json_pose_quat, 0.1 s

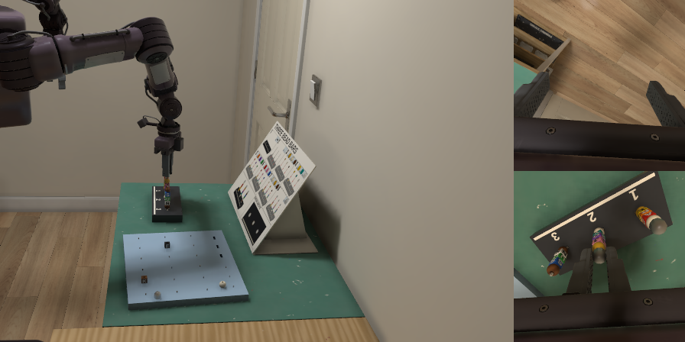R 531 -77 124, 0 0 -100, 77 64 0, 15. L 351 374 319, 0 0 -100, 0 100 0, 110. Base. Camera -267 -1477 764, 59 72 -36, 79 -61 8
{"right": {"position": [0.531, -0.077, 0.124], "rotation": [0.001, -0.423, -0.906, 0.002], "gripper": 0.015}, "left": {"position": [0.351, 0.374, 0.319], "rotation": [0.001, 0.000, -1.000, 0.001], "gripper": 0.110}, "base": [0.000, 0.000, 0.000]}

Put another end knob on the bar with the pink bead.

{"right": {"position": [0.530, -0.076, 0.121], "rotation": [0.001, -0.423, -0.906, 0.001], "gripper": 0.000}, "left": {"position": [0.351, 0.374, 0.320]}}
